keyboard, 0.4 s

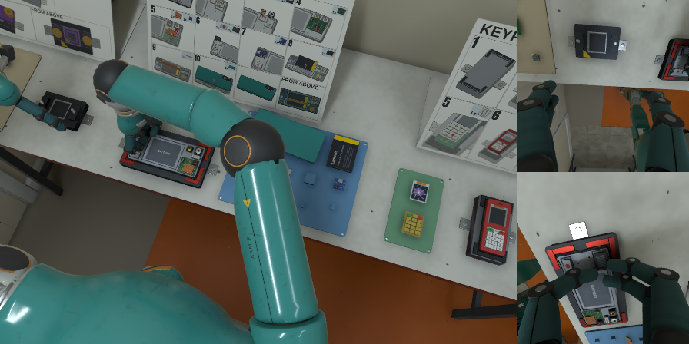R -254 915 404, 0 100 0, 43 0 90, 7, tips 0 -14 130, 12 13 131, -12 7 130. L -472 804 399, 1 100 0, 96 -1 -29, 126, tips 0 75 145, 12 -74 147, -12 -74 147. Base. Camera 1794, -1 94 33, 100 1 0

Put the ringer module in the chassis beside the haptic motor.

R> f4 s1 j1 x4
